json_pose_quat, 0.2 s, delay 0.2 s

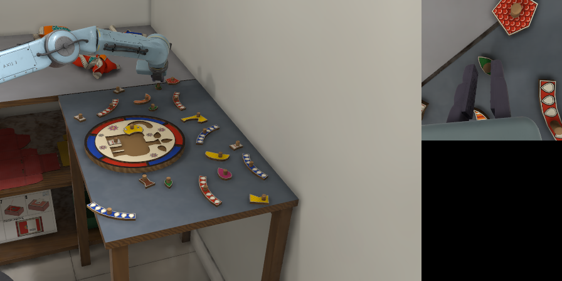R 797 320 42, 25 52 -82, 90 -43 0, 18. Base. Camera 292 -1278 831, 35 77 -53, 92 -38 6
{"arm": {"position": [0.797, 0.320, 0.042], "rotation": [0.163, -0.807, -0.507, -0.255], "gripper": 0.018}, "base": [0.000, 0.000, 0.000]}

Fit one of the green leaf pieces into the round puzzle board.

{"arm": {"position": [0.798, 0.321, 0.027], "rotation": [0.163, -0.807, -0.507, -0.256]}}
